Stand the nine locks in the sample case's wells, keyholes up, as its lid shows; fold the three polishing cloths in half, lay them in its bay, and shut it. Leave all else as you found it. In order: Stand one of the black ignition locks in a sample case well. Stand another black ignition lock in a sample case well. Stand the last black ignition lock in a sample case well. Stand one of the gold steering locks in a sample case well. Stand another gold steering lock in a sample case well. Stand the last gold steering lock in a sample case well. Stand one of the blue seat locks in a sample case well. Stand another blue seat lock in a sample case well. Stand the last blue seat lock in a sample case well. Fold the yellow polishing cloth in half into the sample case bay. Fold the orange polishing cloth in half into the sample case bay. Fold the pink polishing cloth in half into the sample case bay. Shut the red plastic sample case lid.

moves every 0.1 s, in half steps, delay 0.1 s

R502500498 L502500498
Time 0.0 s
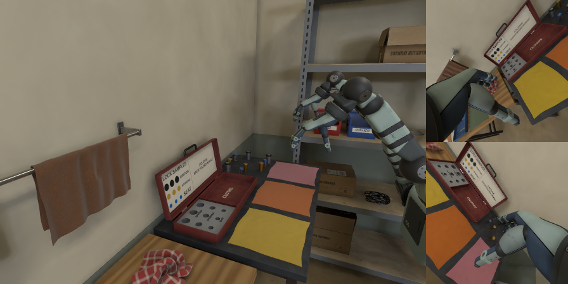C518 R604565525500600500406500533081t513490603i518589604m503590605r489590602e678571500 L573564429500600500594500467080t513510603i518411604m503411605r489410602e642573409

hold
Re513484496 Le508488501
Re526466492 Le516472503
R506500499e530456493 L506500499e516464501
Re531454497 Le514460498
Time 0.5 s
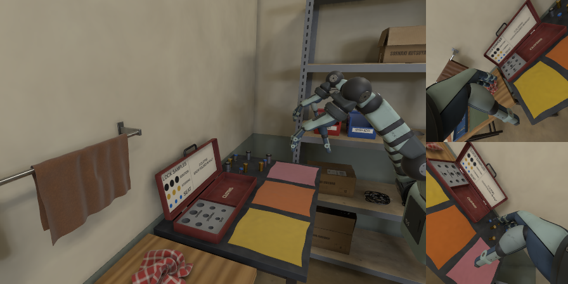C518 R604565525500600500406500533081t513490603i518589604m503590605r489590602e681567499 L573564429500600500594500467080t513510603i518411604m503411605r489410602e644570409

R502500500e528452501 L502500500e512456492
Re526454504 Le508456487
Re521458506 Le503460484
Re515466507 Le498468486
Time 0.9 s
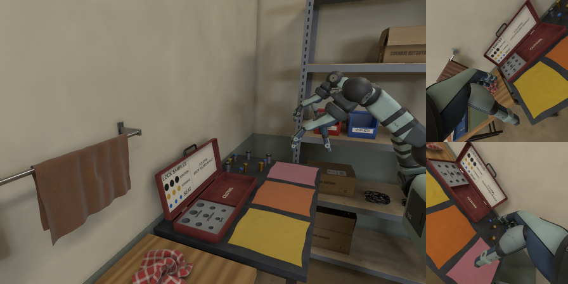C518 R604565525500600500406500533081t513490603i518589604m503590605r489590602e688556499 L573564429500600500594500467080t513510603i518411604m503411605r489410602e648560407

R502498498e511474506 L502498498e496476487
Re506486503 Le497486491
hold
hold
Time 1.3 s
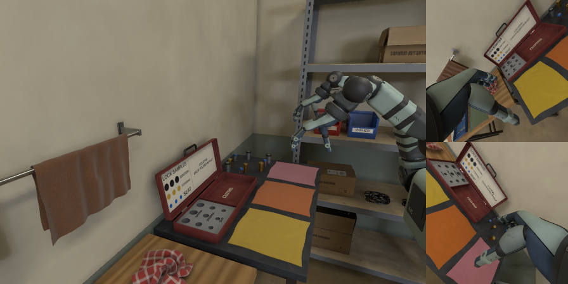C518 R604565525500600500406500533081t513490603i518589604m503590605r489590602e691550500 L573564429500600500595500467080t513510603i518411604m503411605r489410602e648554404

hold
hold
R502496498
R502488498e496492501 L504490499e498492502
R502476500e496476501 L502476498e498476502
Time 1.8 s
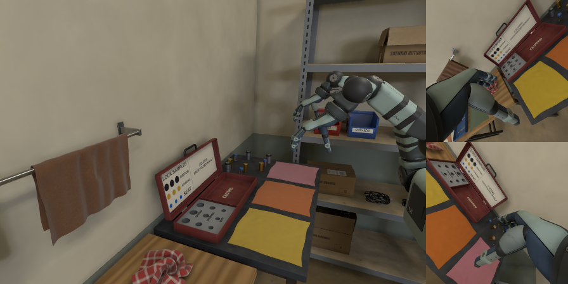C518 R604565525500600500406500533081t513490603i518589604m503590605r489590602e691550500 L573564429500600500595500467080t513510603i518411604m503411605r489410602e648554404

R502462500e496464501 L502460500e497464504
R504450501e492462501 L502450500e497462508
R504448499e490462498 L502448498e496462511
R502452498e492462499 L502454498e497462508
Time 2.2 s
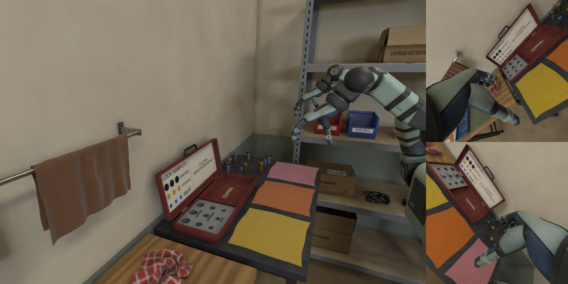C518 R604557525500600500406500533081t513490603i518589604m503590605r489590602e691543500 L573556429500600500594500467080t513510603i518411604m503411605r489410602e648547404

R500460498e496462501 L502460500e498462502
R502462498e498462502 L502462498e498462500
R502460498e496462501 L504460499e498462502
R502458500e496462501 L504458499e497462504
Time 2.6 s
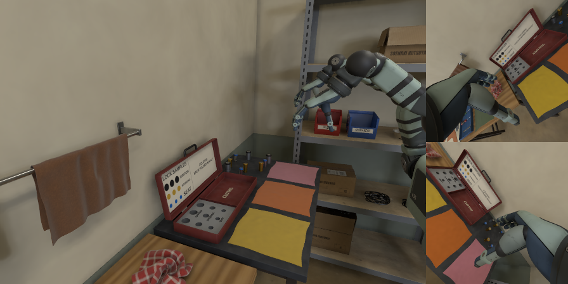C518 R604547525500600500406500533081t513490603i518589604m503590605r489590602e690534500 L573547429500600500595500467080t513510603i518411604m503411605r489410602e648538405

R502460500e496462501 L502460500e495462503
R502464498e500460502 L502464500e496460497
R502474498e503462505 L502474498e498462489
Re501478504 Le497478491
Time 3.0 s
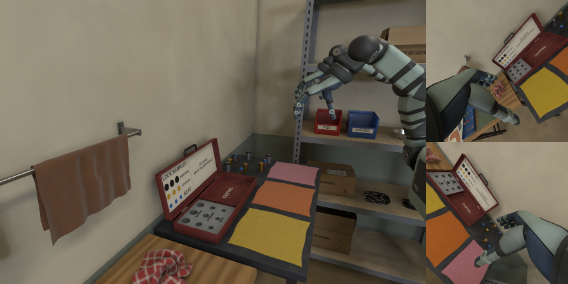C518 R604539525500600500406500533081t513490603i518589604m503590605r489590602e690525500 L573538429500600500595500467080t513510603i518411604m503411605r489410602e648530405

hold
hold
hold
hold
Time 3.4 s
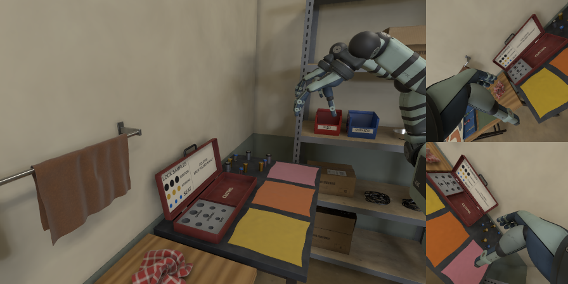C518 R604537525500600500406500533081t513490603i518589604m503590605r489590602e691522500 L573537429500600500594500467080t513510603i518411604m503411605r489410602e648527403

hold
B505500506
B514500516
B524500528
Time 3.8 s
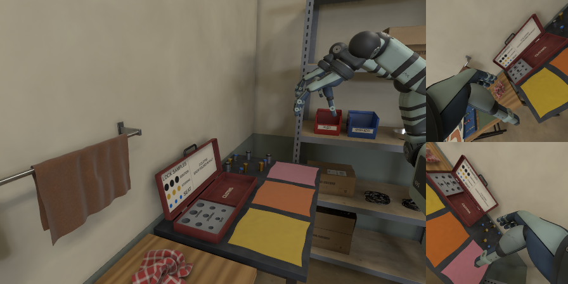C518 R603537525500600500405500532081t513490603i518589604m503590605r489590602e690522500 L574537428500600500595500468080t513510603i518411604m503411605r489410602e647527403

B533500538
B540500547
B546500554
B549501558
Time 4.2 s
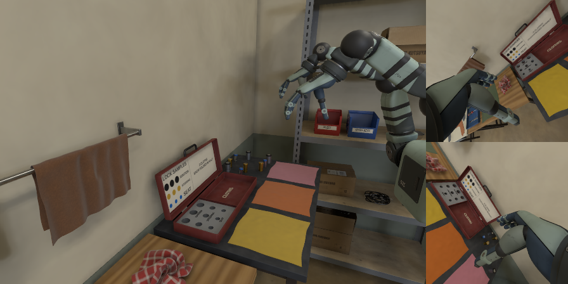C518 R580537516500600499402500522081t513490603i518589604m503590605r489590602e669523501 L561537417500600500598500479080t513510603i518411604m503411605r489410602e638527400

B551501560
B552501560
B550501558
B546501554
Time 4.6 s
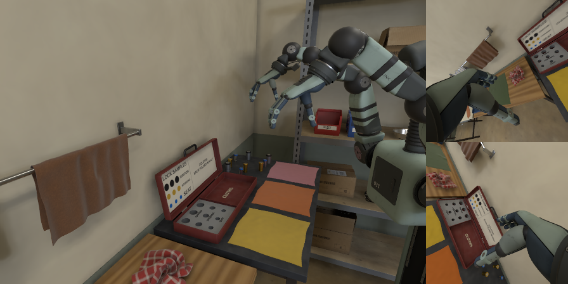C518 R546537497500600500400500503081t513490603i518589604m503590605r489590602e637522498 L546537395500600500600500497080t513510603i518411604m503411605r489410602e624527393

B541501548
B534500539
B525500529
B516500519
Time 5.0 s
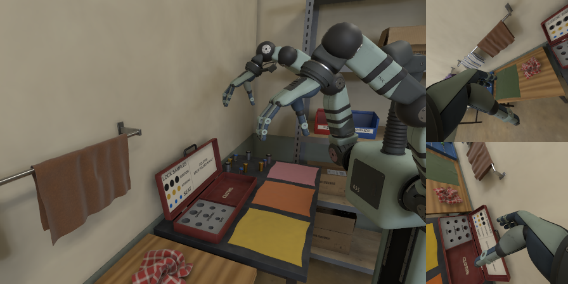C518 R521537476500600500401500488081t513490603i518589604m503590605r489590602e611522492 L536537376500600500599500512080t513510603i518411604m503411605r489410602e615526386

hold
hold
hold
hold
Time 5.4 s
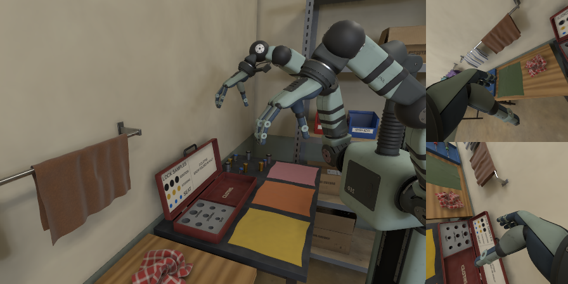C518 R517537471500600500401500485081t513490603i518589604m503590605r489590602e606522490 L535537371500600500599500515080t513510603i518411604m503411605r489410602e613526384

hold
hold
hold
hold
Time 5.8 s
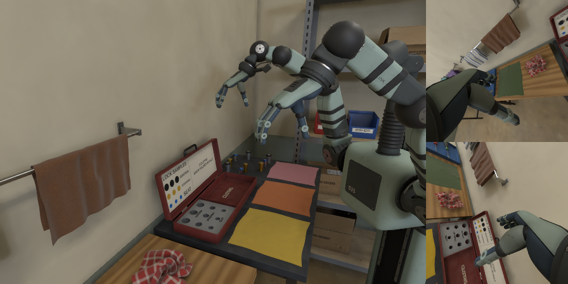C518 R516537471500600500401500485081t513490603i518589604m503590605r489590602e605522489 L534537371500600500599500515080t513510603i518411604m503411605r489410602e612527384

hold
hold
hold
Rr500499500
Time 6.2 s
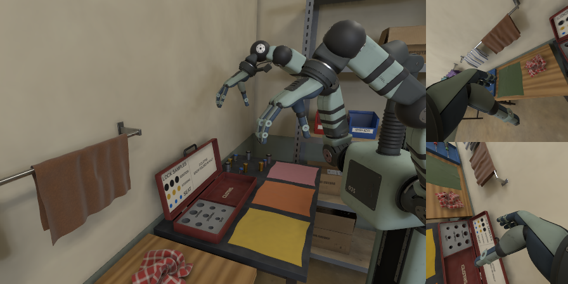C518 R517537471500600500401500485081t513490603i518589604m503590605r489590602e605522489 L535537371500600500599500515080t513510603i518411604m503411605r489410602e612527384

Ri501500500m501500500r500483501
Ri502500500r501456489
Rm502500500r502446464
Rr502462455
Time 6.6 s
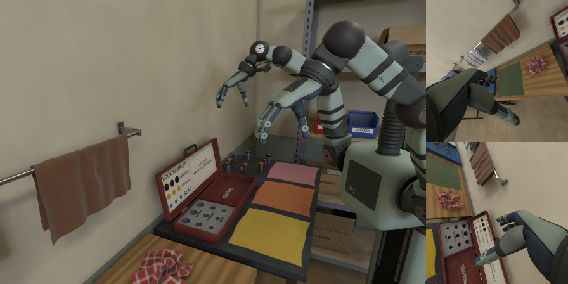C518 R516537471500600500401500485081t513490603i519589604m504590605r490571603e605522489 L535537371500600500599500515080t513510603i518411604m503411605r489410602e612527384

Rr501486464
Rr501499484
Rr500500495
Rr500500498
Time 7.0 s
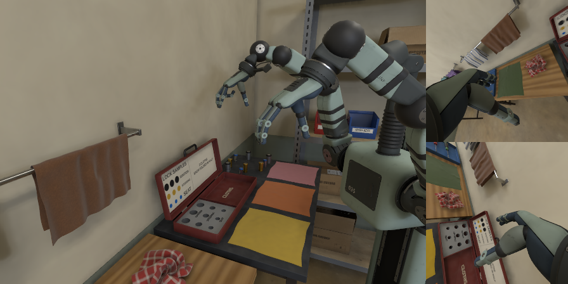C518 R517537471500600500401500485081t513490603i520589604m505590605r491534557e605522489 L535537371500600500599500515080t513510603i518411604m503411605r489410602e612527384

hold
Re508498499
hold
Re507498497
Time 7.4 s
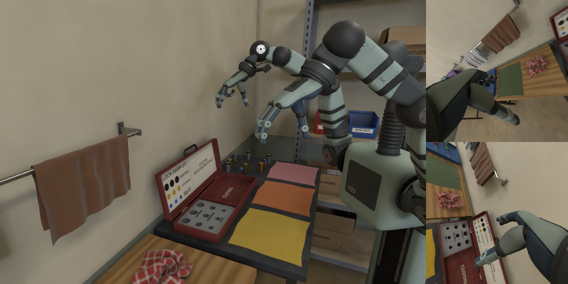C518 R516537471500600500401500485081t513489603i520589604m505590605r491534556e606522489 L535537371500600500599500515080t513510603i518411604m503411605r489410602e612527384

hold
hold
hold
Re493502491
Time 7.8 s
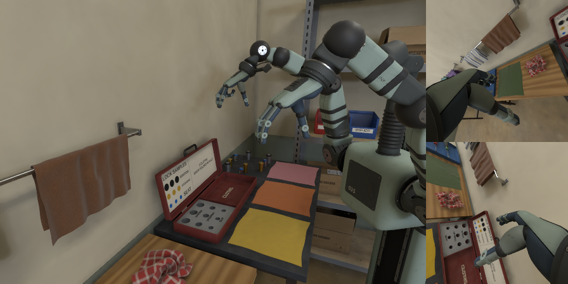C518 R517537471500600500401500485081t513489603i520589604m505590605r491534555e608522489 L535537371500600500599500515080t513510603i518411604m503411605r489410602e612527384

hold
Re485504491
hold
Re476508500
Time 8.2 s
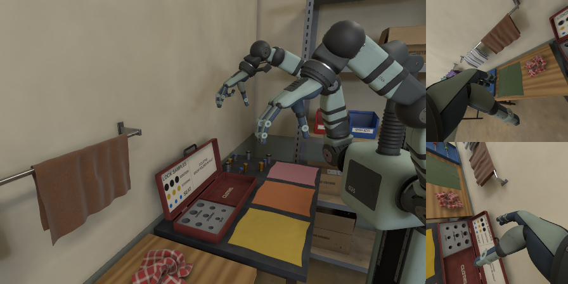C518 R516537471500600500401500485081t513489603i520589604m505590605r491534555e607522487 L535537371500600500599500515080t513510603i518411604m503411605r489410602e612526384

Re469512501
Re469512503
Re468512507
R504500503t500502501i500495501m500498500e468512509
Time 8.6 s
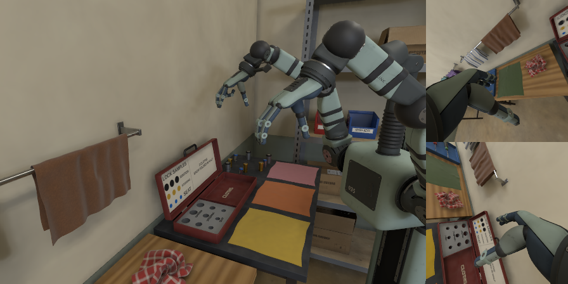C518 R516537471500600500401500485081t513489603i520589604m505590605r491534555e602524487 L535537371500600500599500515080t513510603i518411604m503411605r489410602e612527384

R504504511500502500500t500505501i500492501m500494500e481508505
R507510519500504500500t500508501i500489501m500491500e496502499
R511516532500508500500t500510501i500489500m500489500
R514522547500512500500t500511500i500496500m500489500
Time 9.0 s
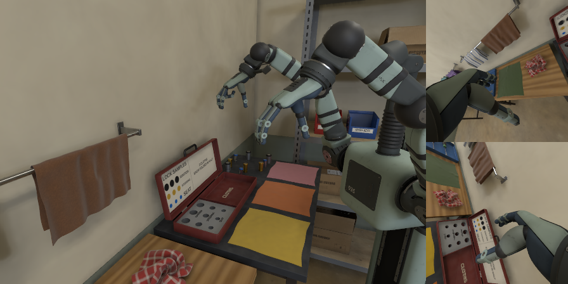C518 R517539474500600500401500488073t513496604i520579606m505583605r491534555e599525488 L535537371500600500599500515080t513510603i518411604m503411605r489410602e612527384

R518530562500514500500t500505500i500496500m500495500
R518536574500516500500t500504500m500496500
R518540582500520500500t500504500i500497500m500498500
R520542587500520500500t500512500i500494500m500494499r500500498
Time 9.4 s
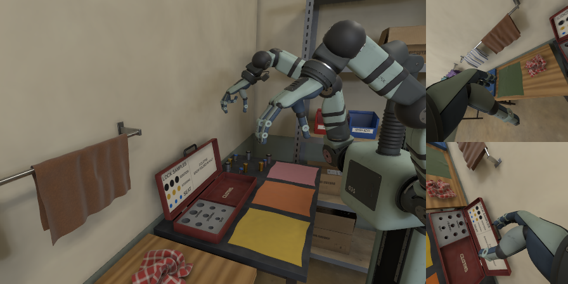C518 R520546489500600500400500499058t513503605i520574606m505575605r491534555e605523482 L535537371500600500599500515080t513510603i518411604m503411605r489410602e612527384

R520542587500520500500t500502500i500499500m500499500r501500500
R520542587500522500500t500498500i500501500r500500501
R520542587502520500500r500500501
R520544587502520500500
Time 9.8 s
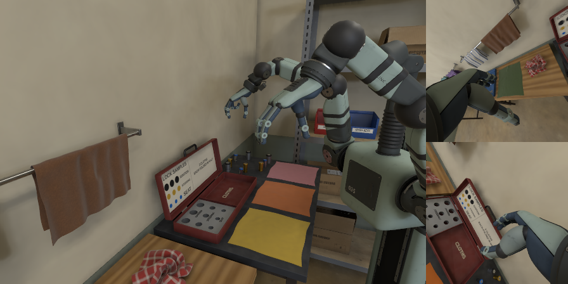C518 R524556508500600499401500515053t513507605i520572606m505573605r492534555e607524477 L535537371500600500599500515080t513510603i518411604m503411605r489410602e612527384

R520542587500520500500
R520542587500520500500
R520544587500522498500
R520542585500522498500e469508517
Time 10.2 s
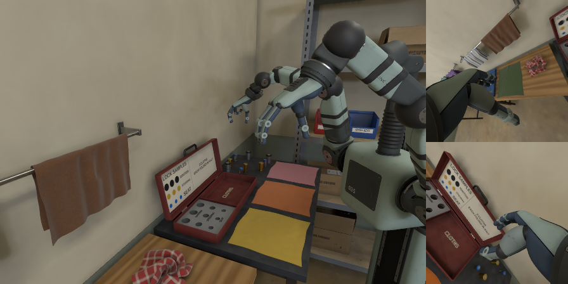C518 R528566528500600499405500530055t513505605i520573605m505573605r492534556e604524478 L535537371500600500599500515080t513510603i518411604m503411605r489410602e612527384

R518542584502520500500e466510521
R514546584502522500500e467510527
R510550583500522500500e464512532
R504554580500520500500
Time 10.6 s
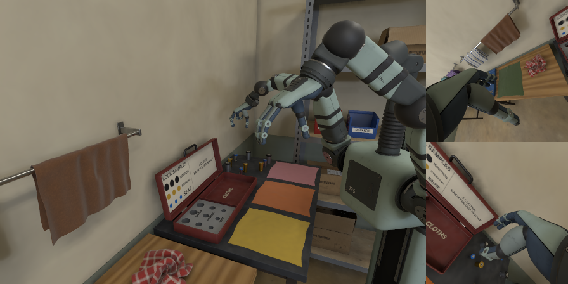C518 R531576546500600500411500546055t513505605i520573605m505573605r492534556e598526483 L535537371500600500599500515080t513510603i518411604m503411605r489410602e612527384

R497558577500516500500
R490562571502512500500
R482568568502510502500
R477568563500510502500
